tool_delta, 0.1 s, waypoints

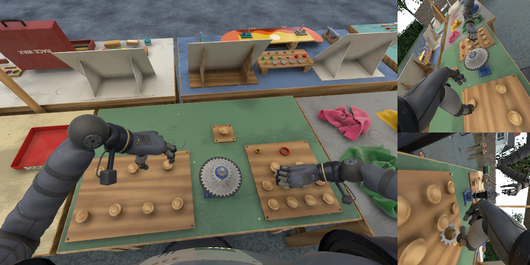R 319 669 265, -32 78 54, -89 -5 -45, 6, tips 17 31 106, 18 61 108, 6 43 74, -10 40 66, -22 39 59. L -123 497 236, 0 100 0, -93 0 -36, 60, tips 15 -9 124, 24 -84 125, 6 -84 125, -10 -41 66, -21 -39 60. Base. Head -5 55. Camera 720, 0 82 57, 100 0 0

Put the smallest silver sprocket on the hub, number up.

R512498509500500499499t500500500i500500500m500500500r500500500l501499501 L500500500500500500501t500500500i500500500m500500500l500500500 B500500500 E504498
